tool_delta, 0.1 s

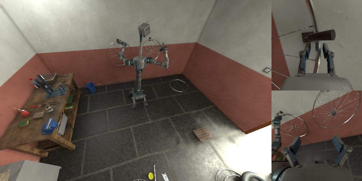R 475 731 1939, -40 34 85, 89 37 27, 96. L -356 752 2366, -59 -6 80, 15 -99 4, 39. Base. Camera 2141, 2 71 70, 100 -3 0

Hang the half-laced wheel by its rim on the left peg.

R500500500 L500500480 B500500500
